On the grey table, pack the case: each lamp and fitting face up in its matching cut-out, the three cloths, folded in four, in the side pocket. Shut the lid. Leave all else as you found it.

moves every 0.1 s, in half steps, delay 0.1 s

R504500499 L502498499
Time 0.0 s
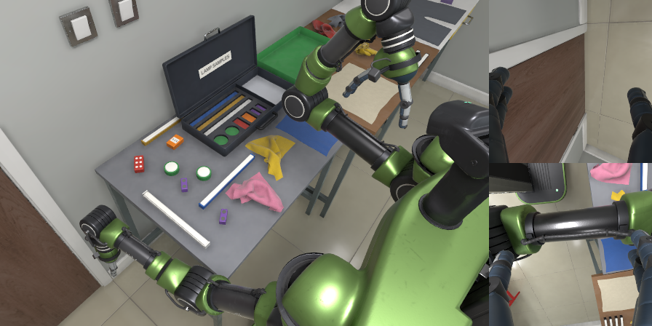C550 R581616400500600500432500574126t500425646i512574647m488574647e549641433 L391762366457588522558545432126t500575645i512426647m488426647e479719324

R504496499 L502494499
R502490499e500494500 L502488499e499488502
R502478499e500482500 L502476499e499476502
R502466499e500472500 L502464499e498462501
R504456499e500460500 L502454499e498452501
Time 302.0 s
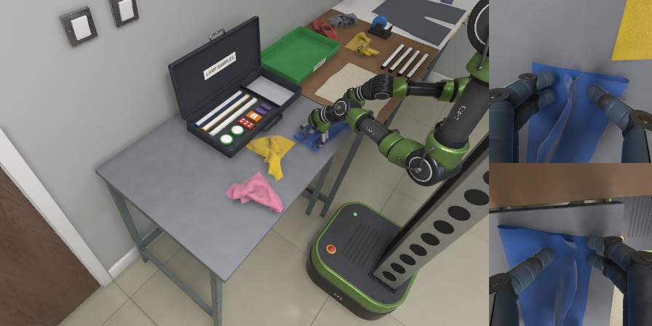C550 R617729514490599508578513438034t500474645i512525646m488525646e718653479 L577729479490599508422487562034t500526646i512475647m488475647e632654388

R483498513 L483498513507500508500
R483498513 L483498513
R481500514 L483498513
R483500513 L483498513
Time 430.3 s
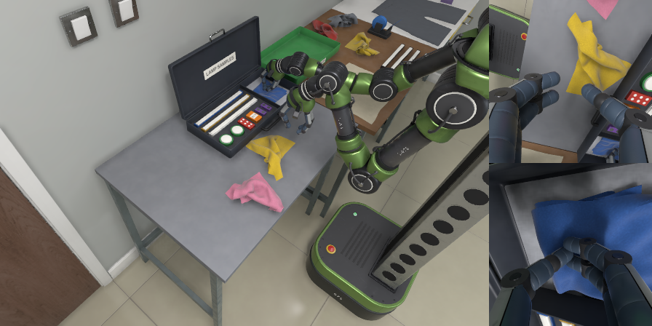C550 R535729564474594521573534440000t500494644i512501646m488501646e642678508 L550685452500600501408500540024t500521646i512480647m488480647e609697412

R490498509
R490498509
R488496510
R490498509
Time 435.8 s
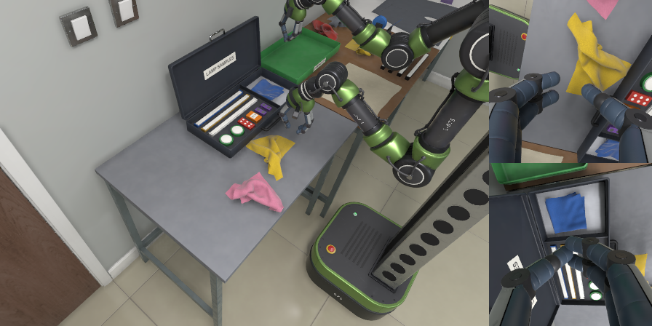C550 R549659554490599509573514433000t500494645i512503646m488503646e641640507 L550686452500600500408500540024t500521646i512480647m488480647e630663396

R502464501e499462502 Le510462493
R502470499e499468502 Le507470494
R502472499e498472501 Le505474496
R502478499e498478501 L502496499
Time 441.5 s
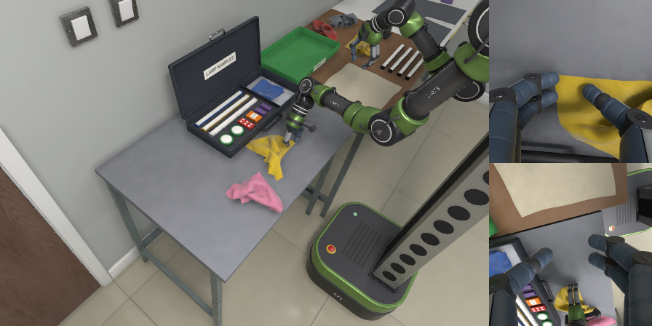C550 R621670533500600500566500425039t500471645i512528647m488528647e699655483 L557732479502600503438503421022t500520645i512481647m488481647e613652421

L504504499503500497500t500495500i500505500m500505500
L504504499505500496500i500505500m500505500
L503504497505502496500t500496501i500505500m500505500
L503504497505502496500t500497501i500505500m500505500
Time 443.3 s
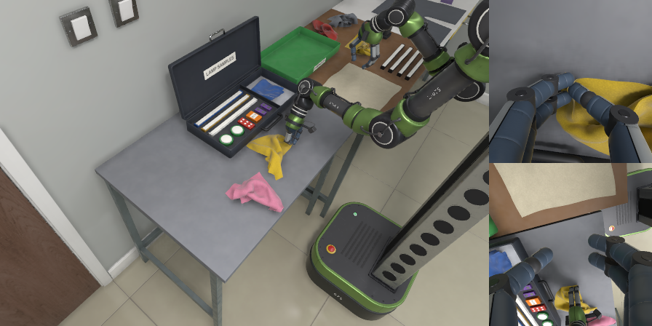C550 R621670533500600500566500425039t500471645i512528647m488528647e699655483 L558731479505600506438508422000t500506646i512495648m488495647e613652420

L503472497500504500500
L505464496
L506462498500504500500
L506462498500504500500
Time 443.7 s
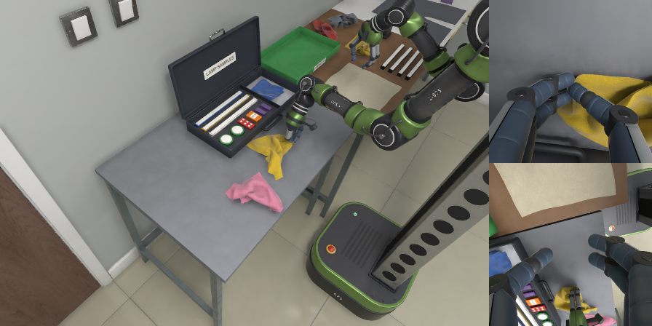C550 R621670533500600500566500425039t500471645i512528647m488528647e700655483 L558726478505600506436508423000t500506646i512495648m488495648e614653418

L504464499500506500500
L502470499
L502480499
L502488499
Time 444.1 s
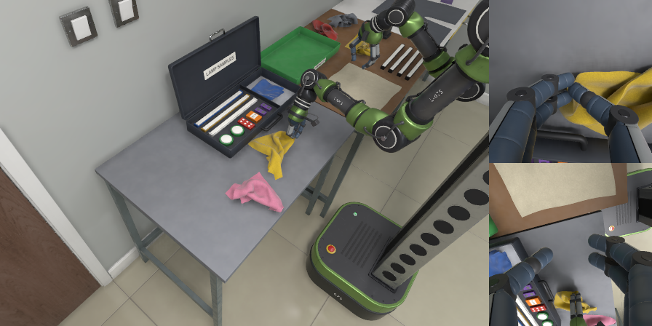C550 R621670533500600500566500425039t500471645i512528647m488528647e699655483 L559721478505600506435508425000t500506646i512495648m488495648e615653417

L501494498
hold
hold
hold
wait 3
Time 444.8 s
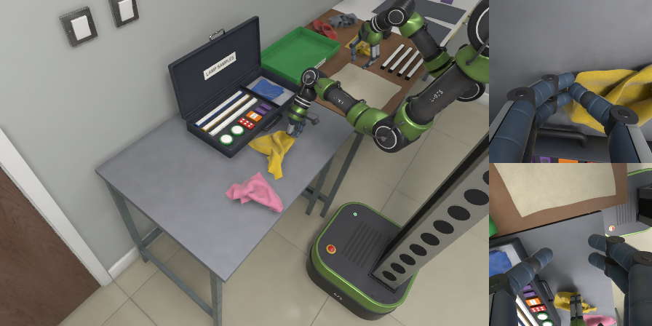C550 R621670533500600500566500425039t500471645i512528647m488528647e699655483 L559721478505600506434508425000t500506646i512495648m488495648e615653417

L501500498
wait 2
L501494498498504501500
L504486499498506501500
L506474498500512500500
L508464498500518500500
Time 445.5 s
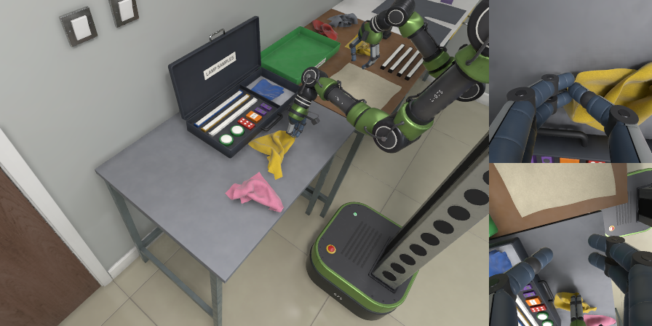C550 R621670533500600500566500425039t500471645i512528647m488528647e700655483 L559719478505600505432507427000t500506646i512495648m488495648e616653416

L510452499501524502500
L510440499501530502500
L513432500501534502500
L514428498500536500500
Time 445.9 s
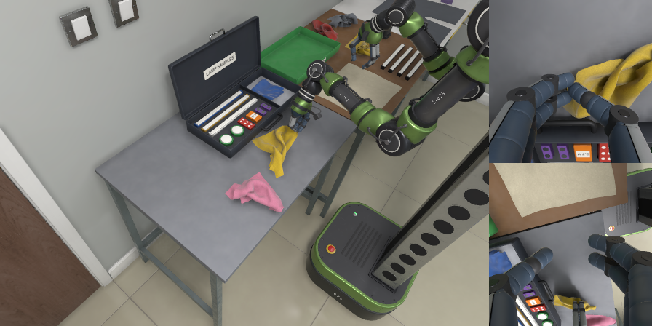C550 R621670533500600500566500425039t500471645i512528647m488528647e700655483 L561709478505600505421507439000t500506646i512496648m488495648e618654413

L514426498498536501500
L514426498498536501500
L515426500499536502500
L516426499501538502500
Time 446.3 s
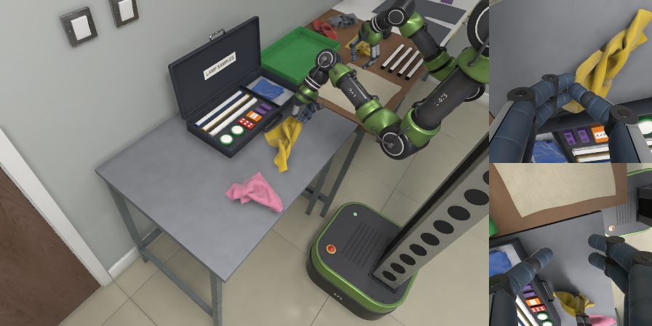C550 R621670533500600500566500425039t500471645i512528647m488528647e699655483 L563697478505600503409506458000t500506646i512496648m488495648e620654411

L517426501500538500500
L519426501500536500500
L520426505500536500500
L523428506500536500500
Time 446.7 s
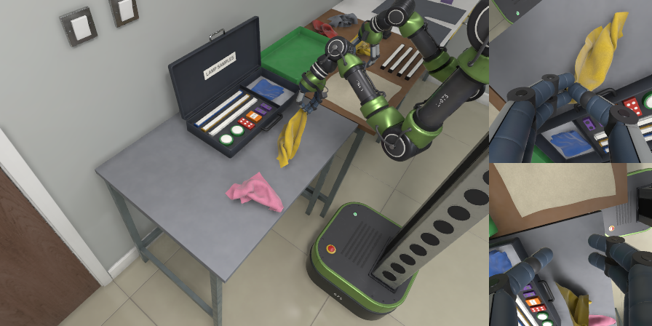C550 R621670533500600500566500425039t500471645i512528647m488528647e699655483 L566684479505600502402505479000t500506646i512496648m488495648e621655410

L523428508500536500500
L526428509501534502500
L526428511501534502500
L526428511501536502500
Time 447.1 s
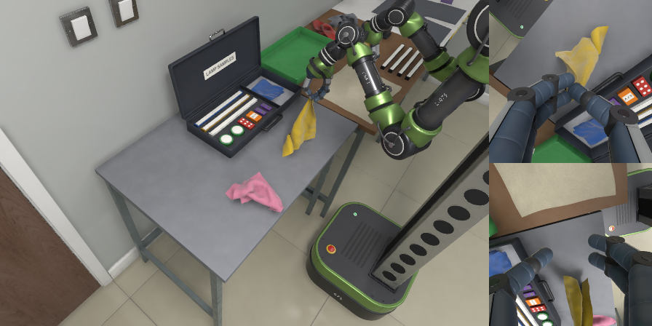C550 R621670533500600500566500425039t500471645i512528647m488528647e699655483 L570671480505600501400505500000t500506645i512496647m488495648e620654412

L526430511500536500500
L526430509500534500500
L526430509500534500500
L526428509500534500500
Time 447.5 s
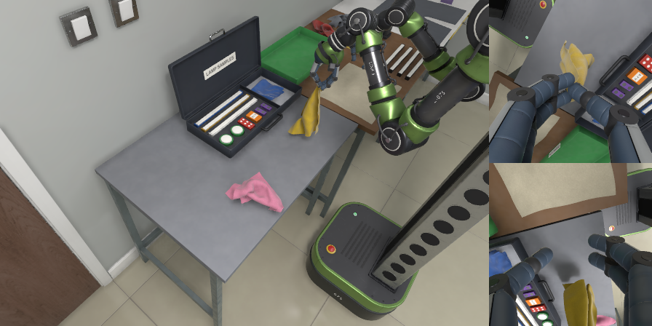C550 R621670533500600500566500425039t500471645i512528647m488528647e699655483 L574659482504600500402504521000t500506645i512496647m488495648e619654416

L526430509500534500500
L526434509500532500500
L523444508500528500500
L518454505500524500500
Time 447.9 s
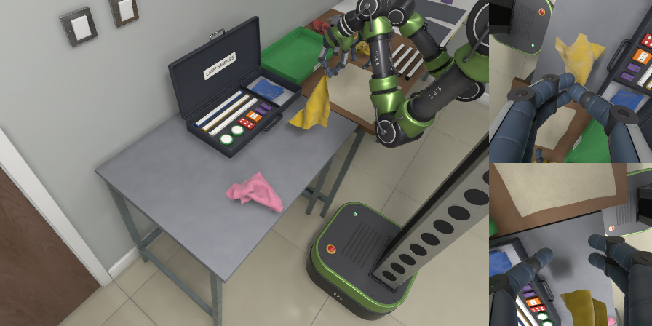C550 R621670533500600500566500425039t500471645i512528647m488528647e699655483 L578648484504600499408504539000t500506645i512496647m488495648e617652422

L513466502500518500500
L509476502500512500500
L506486500
hold
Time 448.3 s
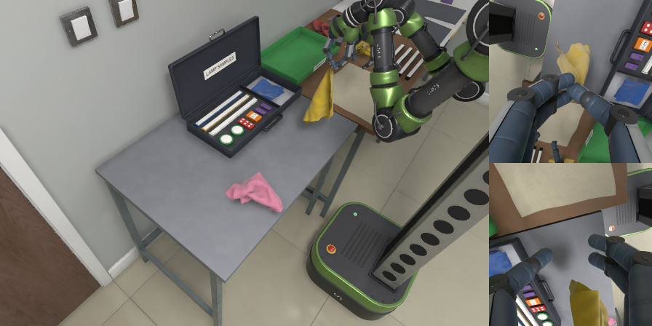C550 R621670533500600500566500425039t500471645i512528647m488528647e699655483 L580643485503600498412504547000t500506645i512496647m488495648e616651425

hold
hold
hold
hold
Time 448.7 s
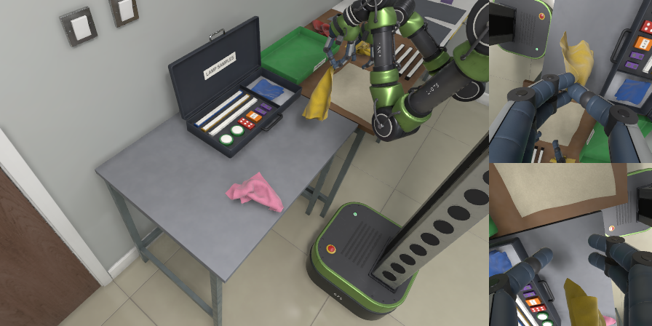C550 R621670533500600500566500425039t500471645i512528647m488528647e699655483 L580643485504600498412504547000t500506645i512496647m488495648e616651425

hold
hold
hold
hold
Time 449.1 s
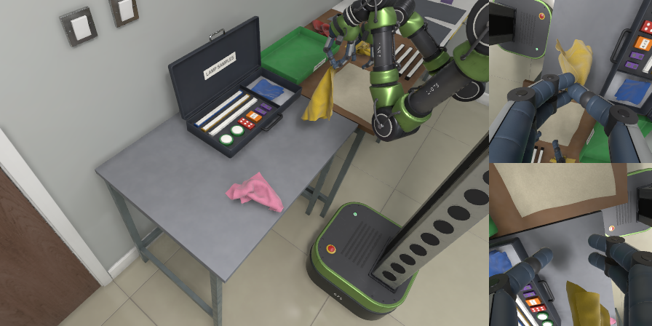C550 R621670533500600500566500425039t500471645i512528647m488528647e699655483 L580643485504600498412504547000t500506645i512496647m488495648e616651425

hold
hold
hold
hold
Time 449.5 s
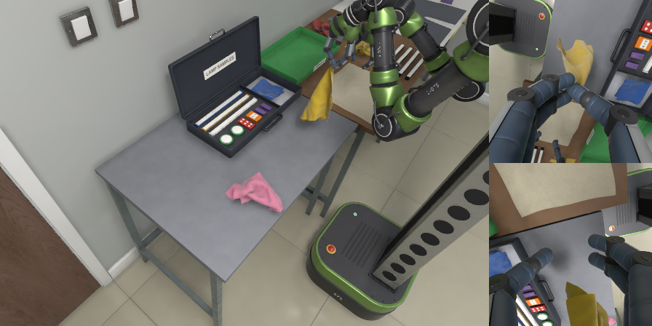C550 R621670533500600500566500425039t500471645i512528647m488528647e699655483 L580643485504600498412504547000t500506645i512496647m488495648e616651425

hold
hold
hold
hold
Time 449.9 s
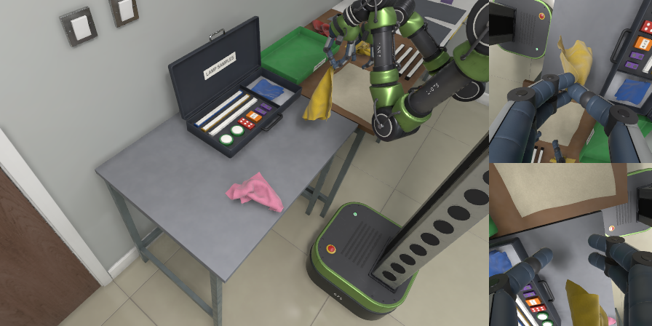C550 R621670533500600500566500425039t500471645i512528647m488528647e699655483 L580643485504600498412504547000t500506645i512496647m488495648e616651425

hold
hold
hold
hold
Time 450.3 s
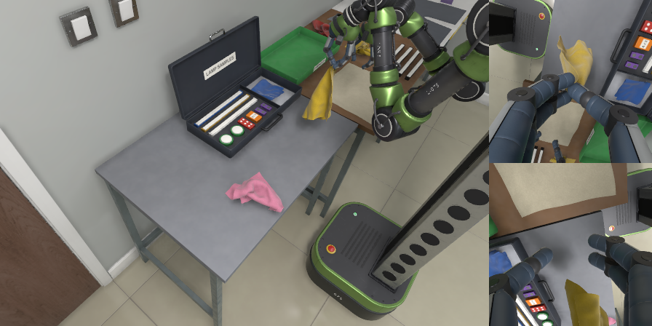C550 R621670533500600500566500425039t500471645i512528647m488528647e699655483 L580643485504600498412504547000t500506645i512496647m488495648e616651425

hold
hold
hold
hold
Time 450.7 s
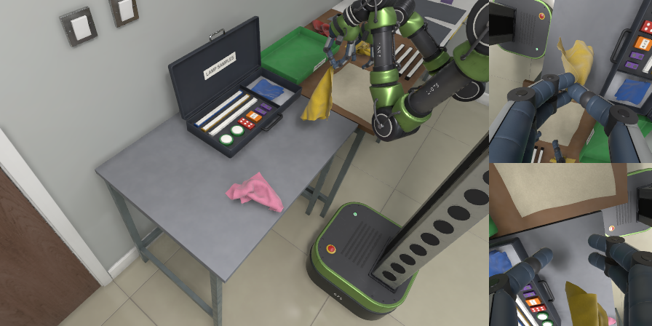C550 R621670533500600500566500425039t500471645i512528647m488528647e699655483 L580643485504600498412504547000t500506645i512496647m488495648e616651425

hold
hold
R500502494497502505500
R501504489495504510500
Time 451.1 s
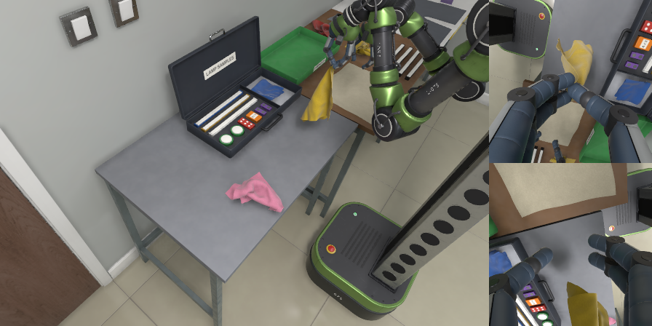C550 R621671533499600499566500425039t500471645i512528647m488528647e700655483 L580643485504600498412504547000t500506645i512496647m488495648e616651425

R499510482489508518500
R497514476485510525500
R496520472480512531500
R495522470479514535500
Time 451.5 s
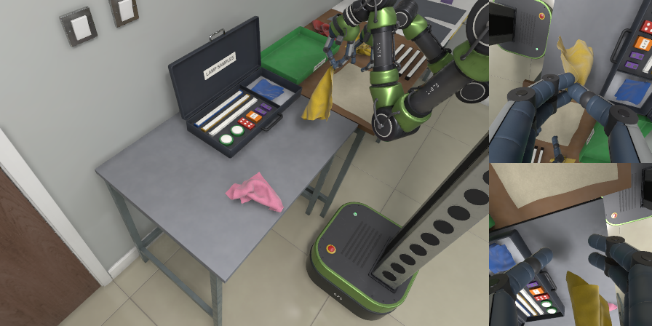C550 R620673529486599491562502422039t500471645i512528647m488528647e706655479 L580643485504600498412504547000t500506645i512496647m488495648e616651425

R495522468477514536500
R494522466478514538500
R492524467478514538500
R494524466478516538500
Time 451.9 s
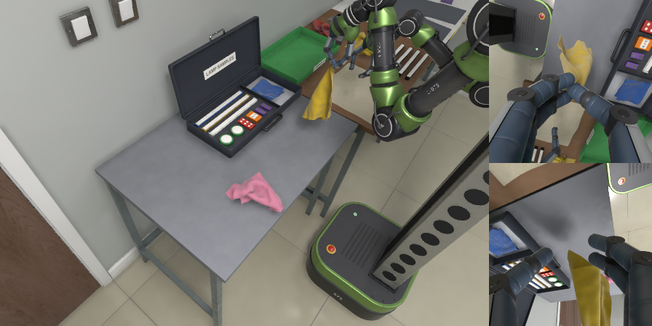C550 R618677524464591481555504416039t500471645i512528647m488528647e715653471 L580643485504600498412504547000t500506645i512496647m488495648e616651425

R494524466477516536500
R494524466477514536500
R494524466478514538500
R492524467478514538500
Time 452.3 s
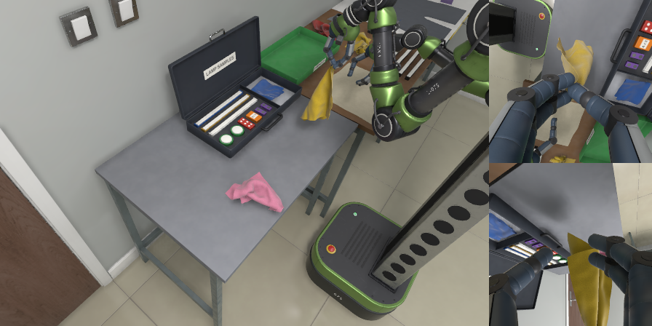C550 R616681518443578473546503411039t500471645i512528647m488528647e723649464 L580643485504600498412504547000t500506645i512496647m488495648e616651425

R495524468479514535500
R495522470480514533500
R497518476485512525500
R497512482489508520500
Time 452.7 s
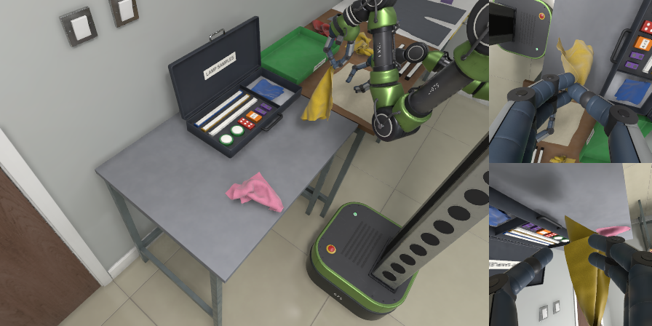C550 R615685513427562470539501408039t500471645i512528647m488528647e728646458 L580643485504600498412504547000t500506645i512496647m488495648e616651425

R499506488
R500502494497502505500
hold
hold
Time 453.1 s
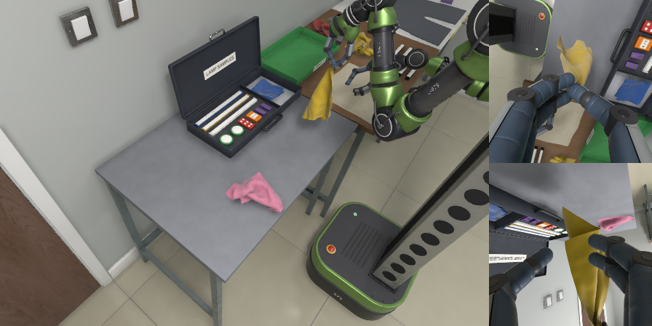C550 R614685512424557470537500407039t500471645i512528647m488528647e730645457 L580643485504600498412504547000t500506645i512496647m488495648e616651425

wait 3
R501500498
hold
R501500496
hold
hold
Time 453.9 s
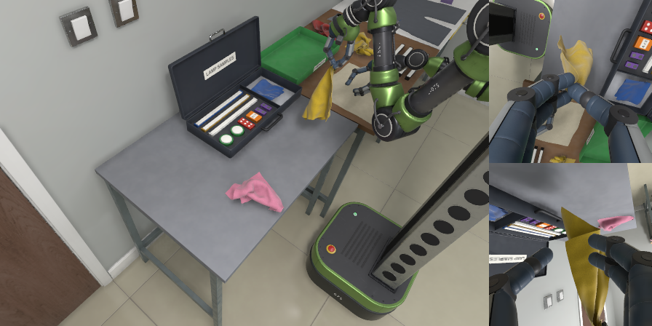C550 R614686511424557470537500407039t500471645i512528647m488528647e730645457 L580643485504600498412504547000t500506645i512496647m488495648e616651425

hold
hold
hold
hold
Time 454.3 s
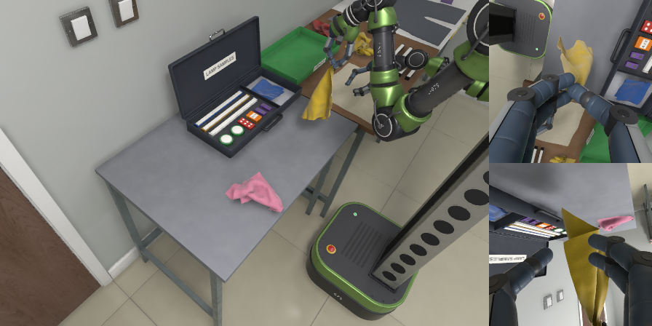C550 R614686511424557470537500407039t500471645i512528647m488528647e730645457 L580643485504600498412504547000t500506645i512496647m488495648e616651425

hold
hold
hold
hold
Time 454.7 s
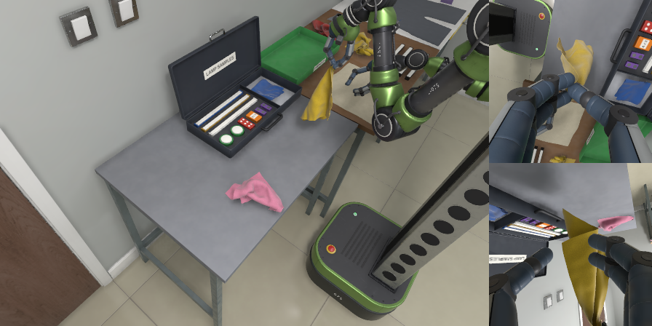C550 R614686511424557470537500407039t500471645i512528647m488528647e730645457 L580643485504600498412504547000t500506645i512496647m488495648e616651425

hold
hold
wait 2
L501498498502502499500
R500498500500498500500
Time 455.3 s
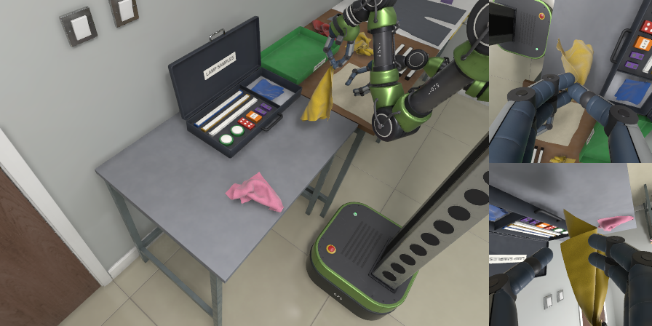C550 R614686511424557470537500407039t500471645i512528647m488528647e730645457 L580643485504600498412504547000t500506645i512496647m488495648e616651425

R498496501502496499500 L499500496503504497500
R496496501503494497500 L499500496505506496500
R494494500503492495500 L499500496507508494500
R492494500503490495500 L501500496508512491500
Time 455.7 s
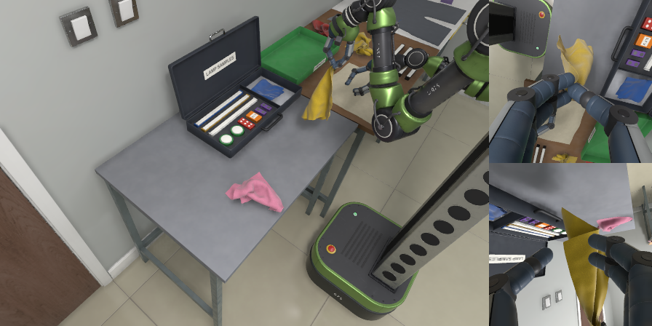C550 R614685512425558468539500408039t500471645i512528647m488528647e728646458 L580643485505600501413504550000t500506645i512496647m488495648e616651424

R490492501505488494500 L501500496510514491500
R490492503505486494500 L501500496511514488500
R488492503506486492500 L499500496511514488500
R488492503506486492500 L499500496511516488500
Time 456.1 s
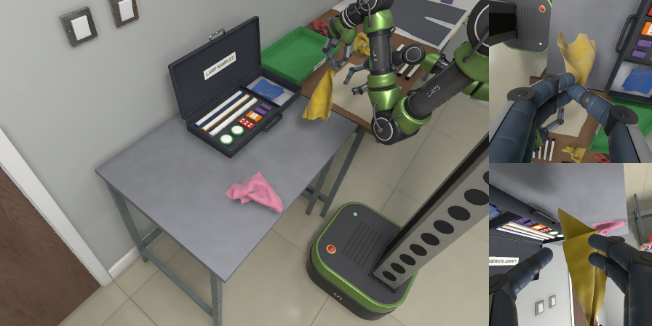C550 R612684512430562465546501411039t500471645i512528647m488528647e725648461 L580643485511599505418506557000t500506645i512496647m488495648e615652422

R488492501504486493500 L499500496511516488500
R488492503504484493500 L501500496513516488500
R490492503504484493500 L499500496513516488500
R488492503507486494500 L498500494512516490500
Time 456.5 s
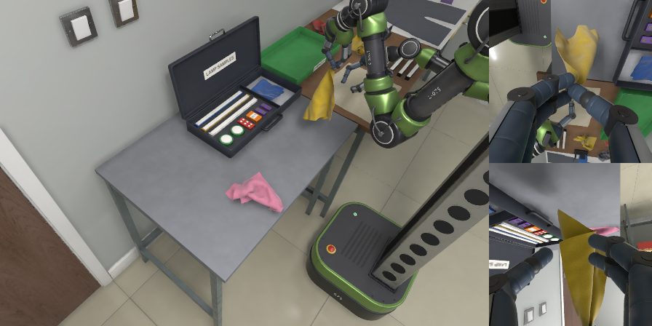C550 R610683513436566460553501415039t500471645i512528647m488528647e720650465 L580644485519598511424508565000t500506645i512496647m488495648e614652419

R488492501507486494500 L498502494511516488500
R488492501507486494500 L501502496511516488500
R488492503504486493500 L499502496511516488500
R488492503504486493500 L499500496511514488500
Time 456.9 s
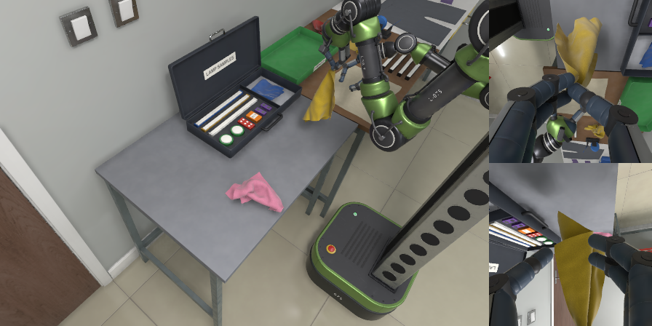C550 R608682514442570458560502420039t500471645i512528647m488528647e716652468 L579644484527595515431508572000t500506645i512496647m488495648e613653417

R488492503504484493500 L499500496511514488500
R488492501504484493500 L499500496513514488500
R488494501505486494500 L499500498512514490500
R490494501505488494500 L499500498510514491500
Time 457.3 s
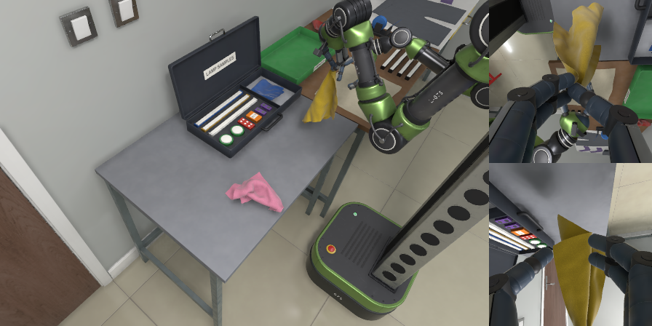C550 R606681514450573454567500426039t500471645i512528647m488528647e711654473 L579644484535592519439508579000t500505645i512496647m488495648e612653415

R492494502505490494500 L501500496508512491500
R494494502503492495500 L501500498507510494500
R496496501503494497500 L501500498505506496500
L501500498503504497500
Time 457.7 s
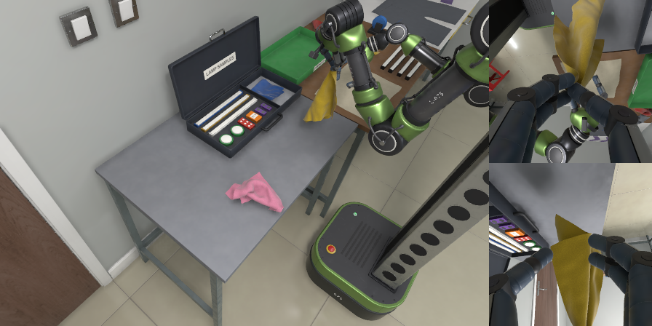C550 R604681515455576453572500430039t500471645i512528647m488528647e708654475 L579644484541589520445506583000t500505645i512496647m488495648e611653414

hold
hold
hold
hold
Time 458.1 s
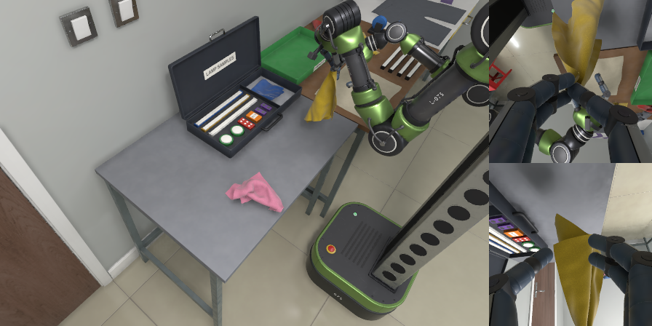C550 R604681515455576453572500431039t500471645i512528647m488528647e708654475 L579644484542588521446506584000t500505645i512496647m488495648e611653414

hold
hold
hold
hold
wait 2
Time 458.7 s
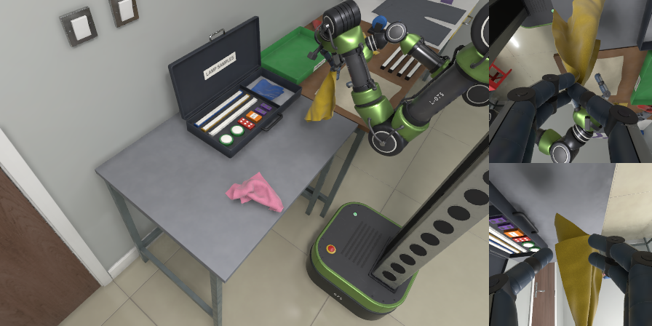C550 R604681515455576453572500431039t500471645i512528647m488528647e708654475 L579644484542588521446506584000t500505645i512496647m488495648e611653414

hold
hold
hold
hold
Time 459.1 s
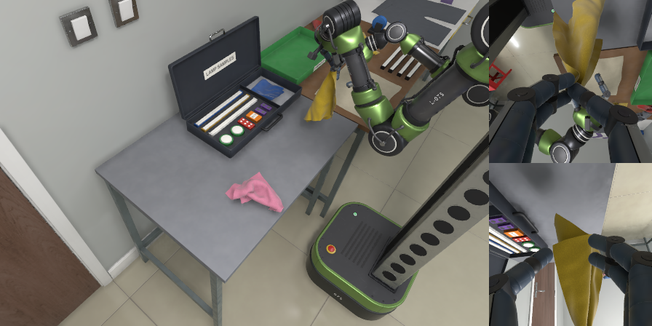C550 R604681515455576453572500431039t500471645i512528647m488528647e708654475 L579644484542588521446506584000t500505645i512496647m488495648e611653414

hold
hold
hold
hold
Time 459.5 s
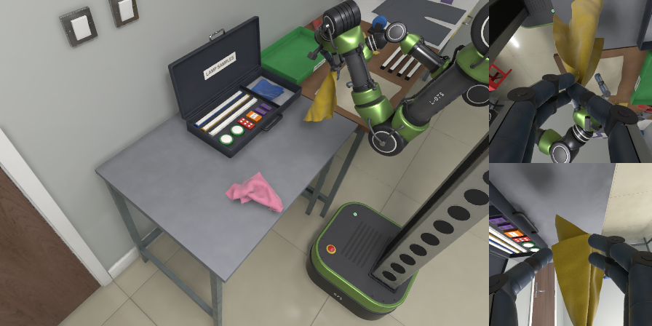C550 R604681515455576453572500431039t500471645i512528647m488528647e708654475 L579644484542588521446506584000t500505645i512496647m488495648e611653414

hold
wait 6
L502498499501500502500
R502498499 L502498499499500504500
L502498499498498507500
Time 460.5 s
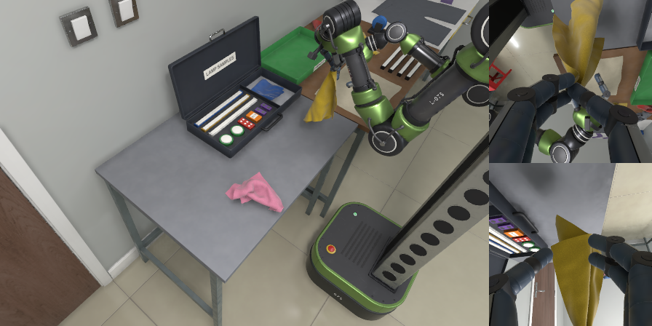C550 R604681515455576453572500431039t500471645i512528647m488528647e708654475 L579644484541589521445506584000t500505645i512496647m488495648e611653414

R504498501 L503500497496496509500
R505498503 L503500497496494514500
R505498503500502500500 L503500497494492516500
R505498503 L503500497493490519500
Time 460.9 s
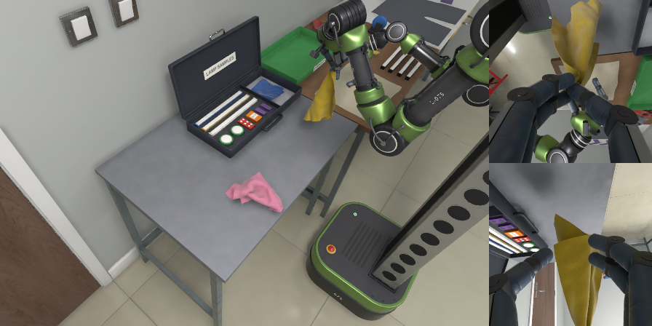C550 R605680515455576454572500431039t500471645i512528647m488528647e708654475 L579644484534592519442504582000t500505645i512496647m488495648e613653414

R507498502 L503500497492488521500
R507498504500502500500 L503500497490488524500
R507498504 L504498499491488526500
R507498504500502500500 L504500499491488526500
